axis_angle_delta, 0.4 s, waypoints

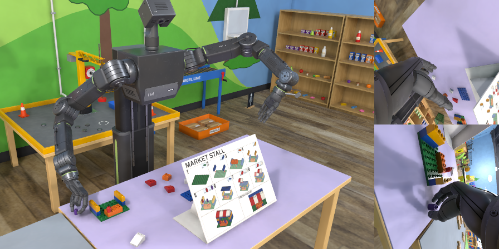R 221 -506 18, 20 -43 -88, 91 41 0, 21, tips 12 23 105, 20 56 105, 5 56 105, -8 34 55, -18 32 50. L 496 310 301, 2 -80 -60, 53 -50 69, 81, tips 13 10 103, 18 -89 104, 3 -90 105, -11 -90 102, -24 -88 86. Base. Camera 1355 -1003 865, -67 64 -37, 68 73 3

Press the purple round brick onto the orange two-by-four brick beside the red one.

right position: 0.0 0.0 0.0; gripper: 0.6; thumb: 0.1 1.2 -0.3; index: 0.0 -0.6 0.0; middle: 0.0 -0.7 -0.2; ring: 0.0 0.0 0.0; little: 0.0 0.0 0.0
left position: 0.0 0.0 0.0; rotation: -0.40 -0.16 -0.90 0.7; index: 0.0 0.0 0.0; middle: 0.0 0.0 0.0
base: 0.0 0.0 0.0
